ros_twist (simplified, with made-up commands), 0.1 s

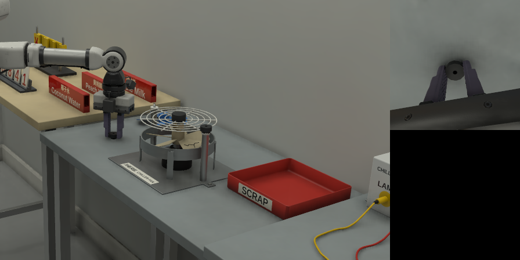R 742 -47 16, 0 0 -100, 29 -96 0, 27. Camera -665 -1216 667, 80 50 -33, 55 -84 5

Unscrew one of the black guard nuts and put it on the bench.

twist: {linear: {x: 0.004, y: -0.002, z: -0.001}, angular: {x: 0.06, y: -0.01, z: -0.03}}
gripper: {position: 0.046}
